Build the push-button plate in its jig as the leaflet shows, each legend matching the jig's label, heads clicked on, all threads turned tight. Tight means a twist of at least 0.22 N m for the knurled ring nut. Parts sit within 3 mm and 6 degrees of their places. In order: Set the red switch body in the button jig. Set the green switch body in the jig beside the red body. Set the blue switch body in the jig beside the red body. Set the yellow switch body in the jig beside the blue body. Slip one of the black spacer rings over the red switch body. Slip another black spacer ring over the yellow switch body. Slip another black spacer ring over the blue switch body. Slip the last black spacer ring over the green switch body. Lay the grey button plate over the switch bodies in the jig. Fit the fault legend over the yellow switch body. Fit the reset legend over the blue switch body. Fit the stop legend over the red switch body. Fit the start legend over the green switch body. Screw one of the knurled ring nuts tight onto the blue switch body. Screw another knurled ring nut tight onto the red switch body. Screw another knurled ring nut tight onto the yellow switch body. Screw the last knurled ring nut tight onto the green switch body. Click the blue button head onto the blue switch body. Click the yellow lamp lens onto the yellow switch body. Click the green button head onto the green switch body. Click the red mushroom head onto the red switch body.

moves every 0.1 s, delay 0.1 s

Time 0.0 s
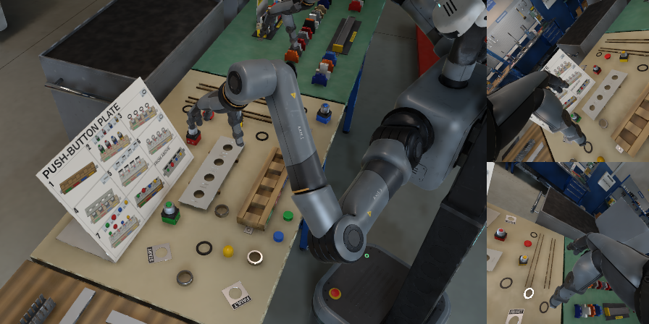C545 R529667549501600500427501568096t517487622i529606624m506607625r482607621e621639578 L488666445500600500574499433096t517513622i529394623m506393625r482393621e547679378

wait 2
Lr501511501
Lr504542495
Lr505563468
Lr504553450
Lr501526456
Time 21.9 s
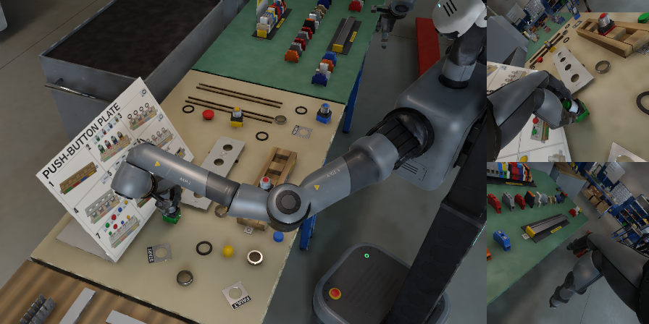C545 R630706621500600500513500599096t517487622i529606623m506607625r482607621e711645567 L452730441500600500461500408023t516474623i525435625m506434625r487459559e524687404

L500488500t503480494i499508497m500514494
L501483500
L509480500e506489488
L525479501
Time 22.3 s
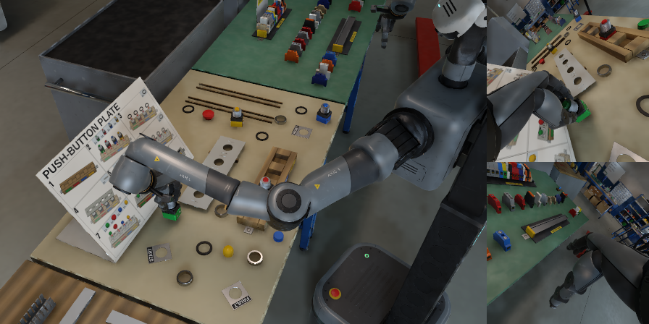C545 R630706621500600500513500599096t517487622i529606623m506607625r482607621e711645567 L452725441500600500461500408023t517474623i525434624m506434626r486458557e524685404

L540483502t502479494i499509498e526490462
L550489502t503476493i499511497m500516493e532499461
L554495502501501499500t503473491i499513496m500518492
L556498503
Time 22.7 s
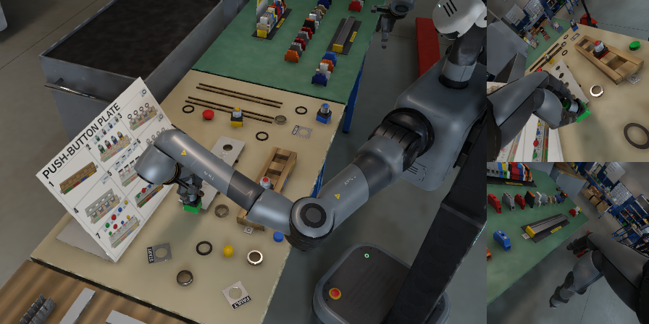C545 R630706621500600500513500599096t517487622i529606623m506607625r482607621e711645567 L470719442499600499461499408023t517473623i525434625m506434626r486458557e534682390

L557499504m500518491
L559498503
L558498502500501499500
L552500502
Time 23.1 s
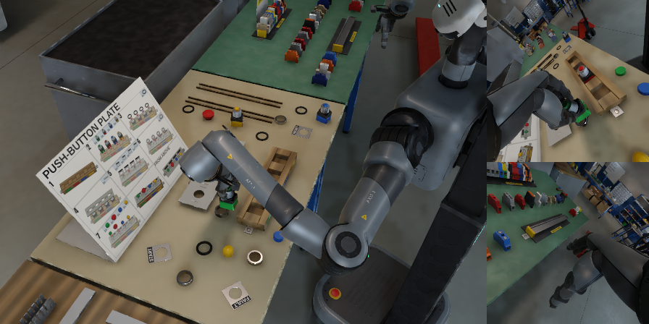C545 R630706621500600500513500599096t517487622i529606623m506607625r482607621e711645567 L494718444499600500460500408023t516473623i525435624m506434626r486458557e551688378

L542503502
L528506501
L514506501
L505505500
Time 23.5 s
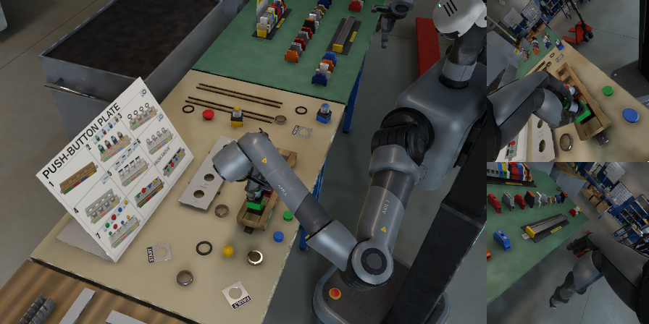C545 R630706621500600500513500599096t517487622i529606623m506607625r482607621e711645567 L509719445499600499459499409022t516473623i525435624m506434626r486458557e563695373

L501503500
hold
hold
hold
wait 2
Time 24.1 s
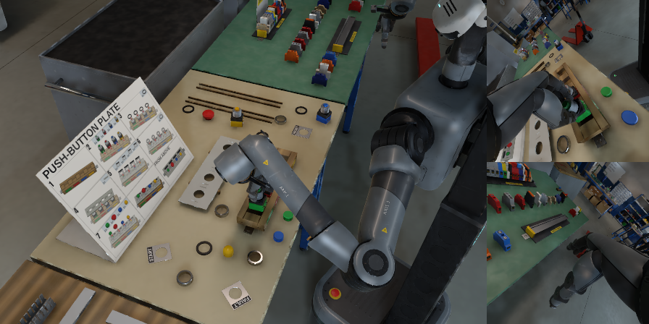C545 R630706621500600500513500599096t517487622i529606623m506607625r482607621e711644567 L510721445500600500459500409022t516473623i525435624m506434626r486458557e564696373

hold
L498501500
L496502499501499501500
L497503499
L499503500
L500504500
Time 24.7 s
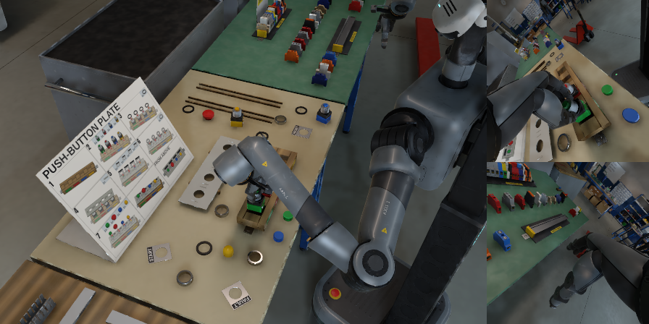C545 R630706621500600500513500599096t517487622i529606623m506607625r482607621e711644567 L509722445499600500460500408022t516473623i525435624m506434626r486458557e564696373

L501505500
L501506500
L500507501e501497499
L499508501
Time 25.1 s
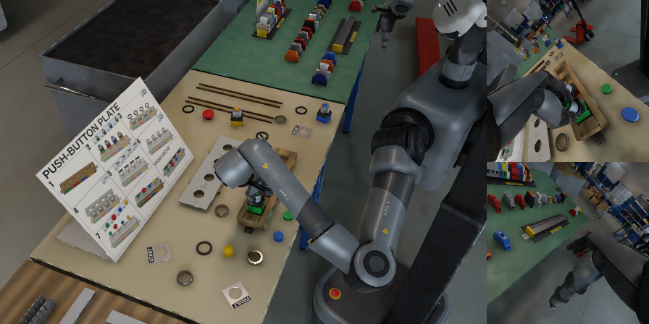C545 R630706621500600500513500599096t517487622i529606623m506607625r482607621e711644567 L509723444499600500460500408022t517473623i525435624m506434625r486458557e565697373

L500506501
L501505501
L501505501
L501505501
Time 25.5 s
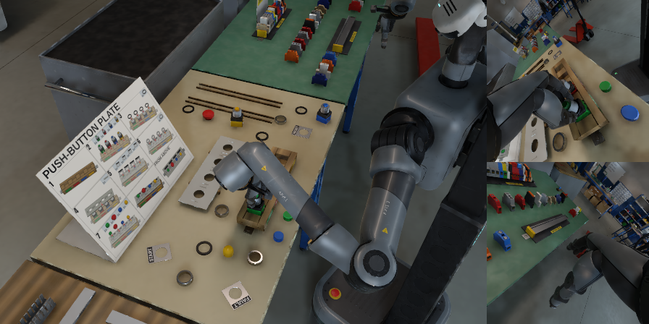C545 R630706621500600500513500599096t517487622i529606623m506607625r482607621e711644567 L509726444499600500460500408022t517474623i525435624m506435625r486458557e565696372

L500506501
L499500501t504472490i499511496m500518491
hold
hold
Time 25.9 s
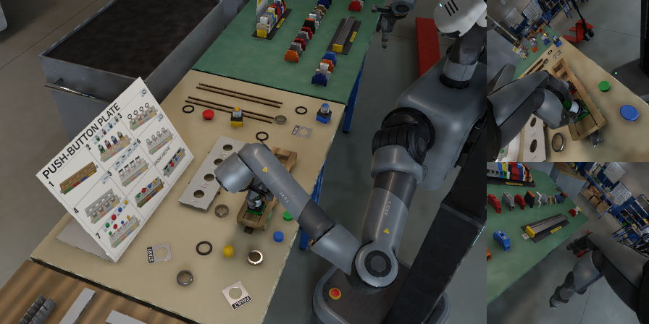C545 R630706621500600500513500599096t517487622i529606623m506607625r482607621e711644567 L509727444499600500460500408023t517474624i525436624m506435625r486458557e566696372

hold
hold
hold
L500495501
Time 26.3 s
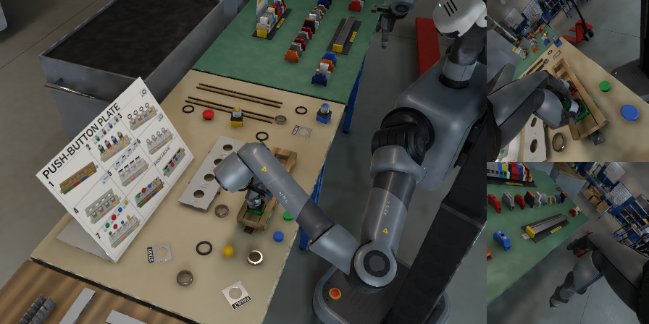C545 R630706621500600500513500599096t517487622i529606623m506607625r482607621e711644567 L509727444499600500460500408022t517474623i525435624m506435625r486458557e565696372

L501489502500499499500
L501485502
L501486501
L501491501t503472490i499514496m500513493
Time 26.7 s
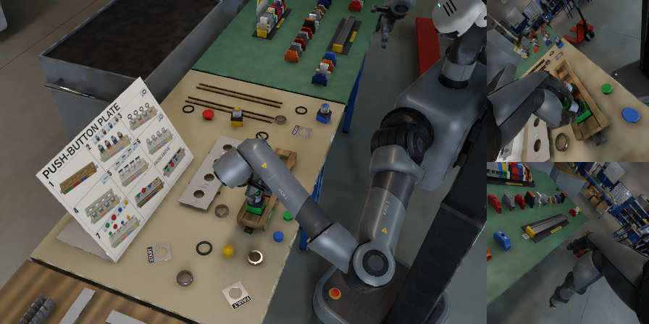C545 R630706621500600500513500599096t517487622i529606623m506607625r482607621e711644567 L509723444500600500461500408020t517473623i525435624m506439623r486458557e565696373

hold
hold
hold
hold
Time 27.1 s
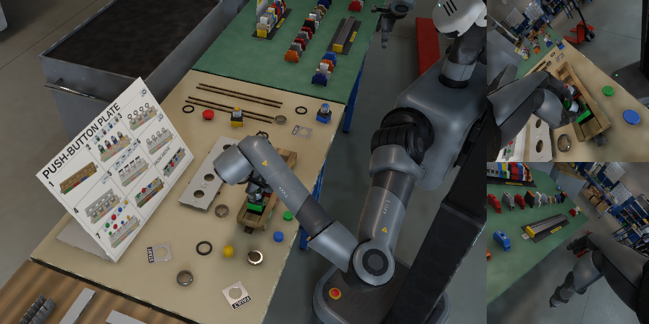C545 R630706621500600500513500599096t517487622i529606623m506607625r482607621e711644567 L509721445500600500461500408020t517473623i525435624m506439623r486458557e564695373

hold
hold
L500500499499502500500m500513495
L499501497499504500500
L499502498500504500500
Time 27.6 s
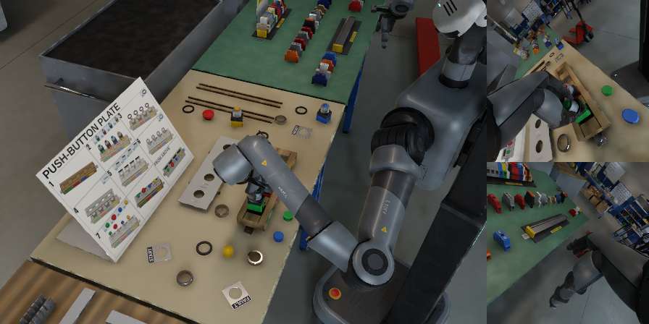C545 R630706621500600500513500599096t517487622i529606623m506607625r482607621e711644567 L509721444500600500459500409020t517473623i525435625m506439623r486458557e564695373

L500502499
L500503500
L501505500
L501506500
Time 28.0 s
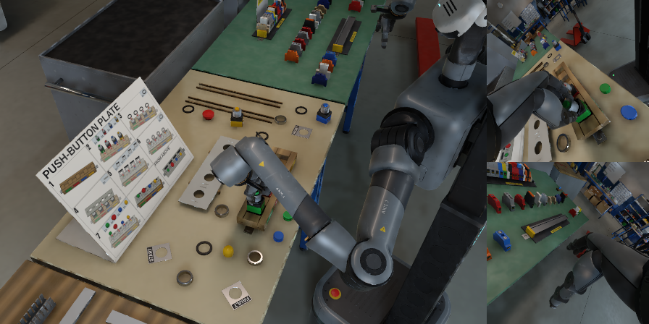C545 R630706621500600500513500599096t517487622i529606623m506607625r482607621e711644567 L509723444500600500457500410020t517473623i525435625m506439623r486458557e563695373

L500506500
L500505500
L500505500
L500505500
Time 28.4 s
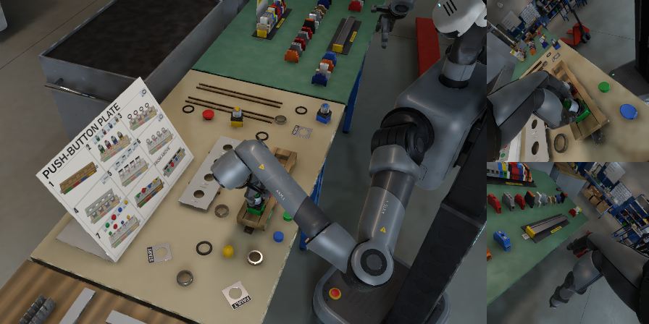C545 R630706621500600500513500599096t517487622i529606623m506607625r482607621e711644567 L509725444500600500457500410020t517473623i525435625m506439623r486458557e564696373

L500505500
L500506500
L500505500
L500505500
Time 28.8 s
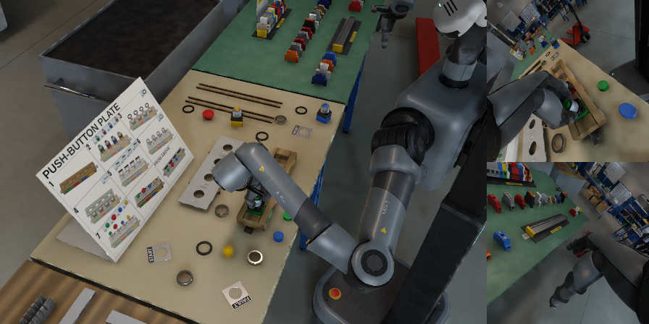C545 R630706621500600500513500599096t517487622i529606623m506607625r482607621e711644567 L509727444500600500457500410020t517473623i525435625m506439623r486458557e564696373

L499499500
hold
L499500501
hold
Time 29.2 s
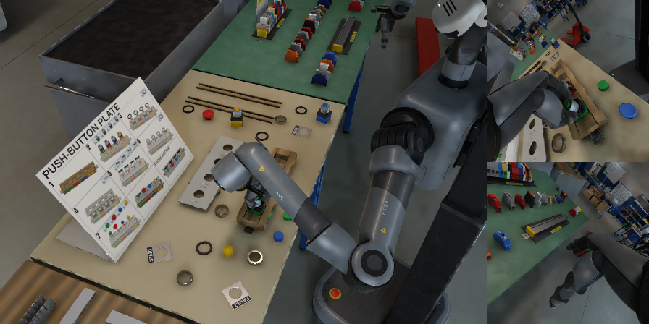C545 R630707621500600500513500599096t517487622i529606623m506607625r482607621e711644567 L509727444500600500457500410020t517473623i525435625m506439623r486458557e565697373

Lt502472490m500511495
hold
Lt501485496i500507498m500506497
Lt500501500i500501500m500501500
L500499500i500499500m500499500
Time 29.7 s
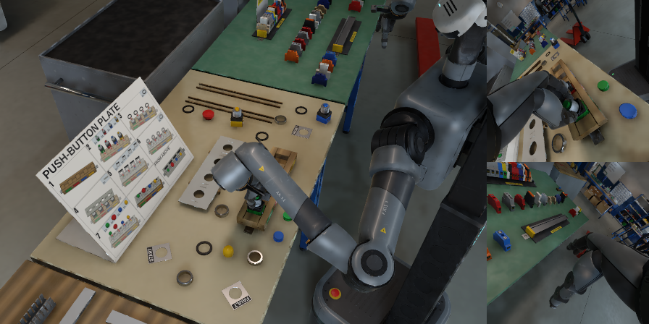C545 R630706621500600500513500599096t517487622i529606623m506607625r482607621e711644567 L509727444500600500457500410020t517473623i525435625m506439623r486458557e564697373

Lt500501500i500498500m500498500
L500497500t500501500i500497500m500497500
L500496500t500502500i500497500m500497500
L500491500t500508500i501492500m500490501r500501504
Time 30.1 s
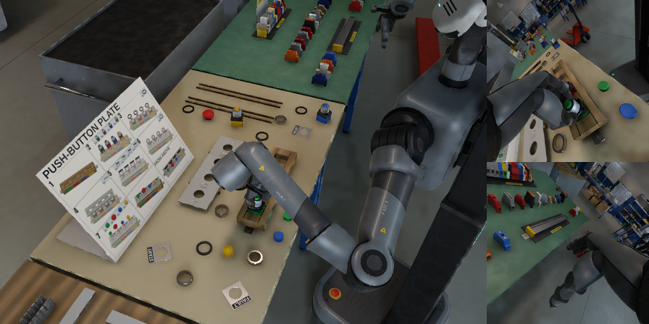C545 R630706621500600500513500599096t517487622i529606623m506607625r482607621e711644567 L509726444500600500457500410026t517476624i525432625m506437624r486458557e564697373

L500483500t500510500i501489500m500486501r500501505
L504476507500502500500t500508500i501492500m500488501r500501505
L511470519500506500500m500493500r500501505
L520474533499510500500t500501500i500499500m500497500r500501505e478486506
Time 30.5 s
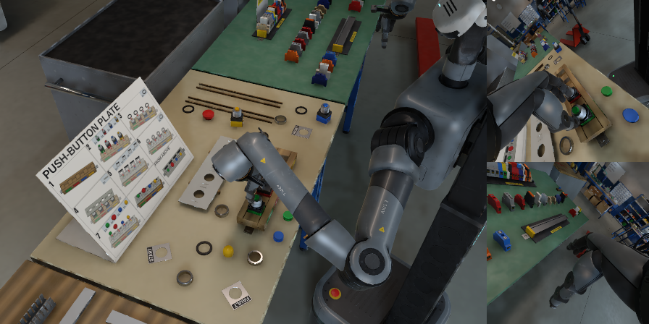C545 R630706621500600500513500599096t517487622i529606623m506607625r482607621e711644567 L510718446500600500455500411047t517485624i526422625m506423625r487459562e562695373

L528488546499512499500e475482507
L533499554500512499500
L534503557501512500500
L532503555501512500500e465471520
